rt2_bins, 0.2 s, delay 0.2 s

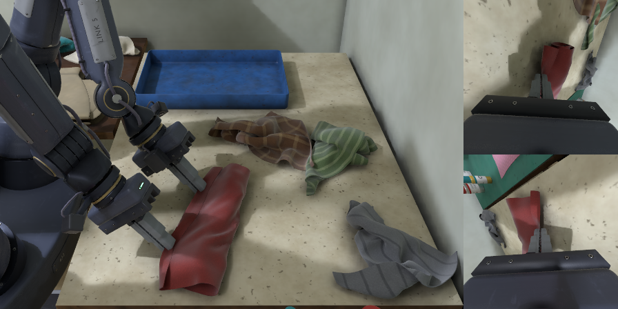R 367 -101 28, 64 -13 -76, -74 16 -65, 2. L 411 48 28, 63 -15 -76, 74 -17 65, 2. Base. Camera 483 -653 611, -1 81 -59, 100 1 0

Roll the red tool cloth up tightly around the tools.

0 127 129 128 128 128 128 248 128 128 128 128 128 128 248 128 128 128
